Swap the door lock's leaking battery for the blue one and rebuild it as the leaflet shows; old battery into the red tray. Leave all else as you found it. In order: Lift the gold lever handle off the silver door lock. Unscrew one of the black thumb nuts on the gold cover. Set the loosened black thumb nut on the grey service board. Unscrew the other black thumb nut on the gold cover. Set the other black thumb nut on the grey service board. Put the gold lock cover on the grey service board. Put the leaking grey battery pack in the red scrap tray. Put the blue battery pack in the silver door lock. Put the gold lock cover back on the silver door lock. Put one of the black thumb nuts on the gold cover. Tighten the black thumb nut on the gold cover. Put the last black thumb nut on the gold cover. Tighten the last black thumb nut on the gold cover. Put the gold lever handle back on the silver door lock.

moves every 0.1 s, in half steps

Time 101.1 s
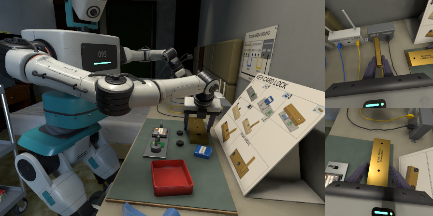C517 R541577435506584554599500489084e473524359 L550559499557582494490500401022e473507567

R500478500
R500454500500500500484
R494438500
R485438495
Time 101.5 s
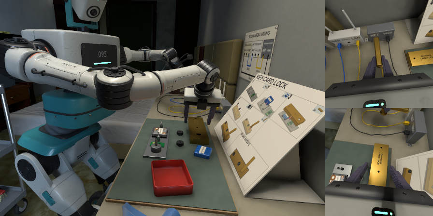C517 R540567434506584554599500489082e474520358 L550559499557582494490500401022e473507567

R464458487
R438480478
R419494473
R413498468
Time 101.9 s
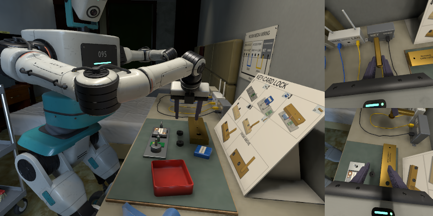C517 R526563429507584554599499489068e468519345 L550559499557582494490500401022e473508567

R410500468
R410502471
R412502471
R421500471
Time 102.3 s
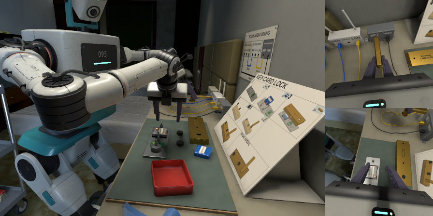C517 R507563422507584554599499488068e457521330 L550559499557582494490500401022e473508567

R447500483e467496466
R475502493
hold
R497500500501500501500
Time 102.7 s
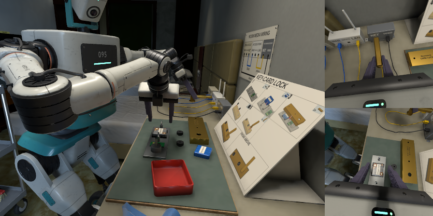C517 R502563420506584554599500489068e452520326 L550559499557582494490500401022e473508567

hold
hold
hold
R500518500500498500500
R500536500
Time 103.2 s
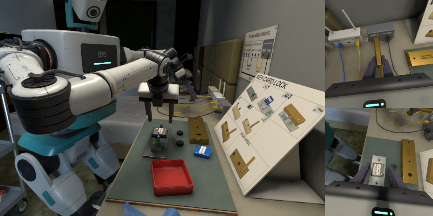C517 R502564420506584554599500489068e452521326 L550559499557582494490500401022e473508567

R500542500
R499542499
R499538499
R500528500
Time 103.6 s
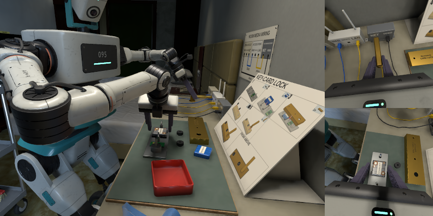C517 R501573420505584554599500489068e451526326 L550559499557582494490500401022e473508567

R500516500
hold
hold
R500500500500498500473
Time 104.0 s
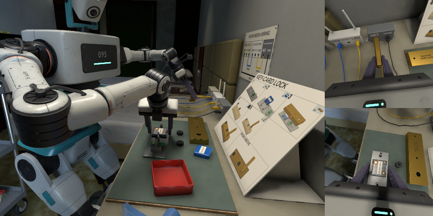C517 R501575420506584554599500489068e450527326 L550559499557582494490500401022e473508567

hold
R500500500500500500500
hold
hold
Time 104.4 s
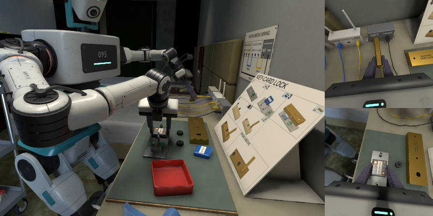C517 R502575420505584554599500490050e451527326 L550559499557582494490500401022e473508567

hold
hold
hold
R500480500
R500460500
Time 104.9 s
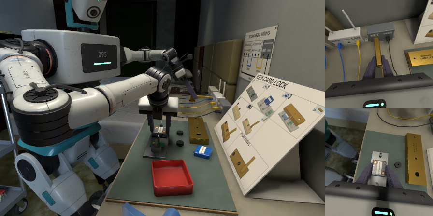C517 R502572420505584554599500490050e451526326 L550559499557582494490500401022e473508567

R500438500
R500430494500504500500
R503446473500516500500
R507472451500528500500
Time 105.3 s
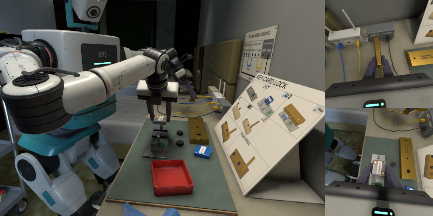C517 R502560416510584553598500481050e450520324 L550559499557582494490500401022e473508567

R508490440500534500500
R508496437500534500500
R507498435500536500500
R505500437500536500500
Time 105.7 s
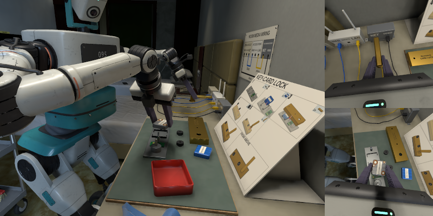C517 R504559402525584549589500455050e439518316 L550559499557582494490500401022e473508567

R507502435500536500500
R508500437500536500500
R508500437500536500500
R507500435499536501500
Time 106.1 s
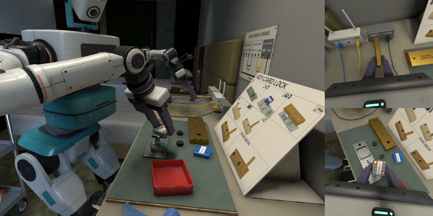C517 R506560388537584540573500432050e428517310 L550559499557582494490500401022e473508567

R507500435500536500500e458488486
R508498437500536500500e462486488
R508498437500536500500
R507500435500536500500
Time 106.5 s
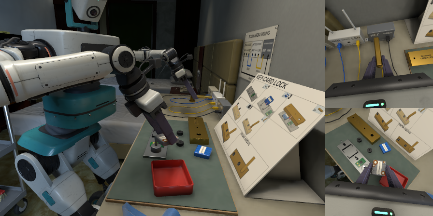C517 R507559374547584529552500414050e419515308 L550559499557582494490500401022e473508567

R505500437499536499500
R505500437497536500500
R508500437499536501500
R508502437500536500500
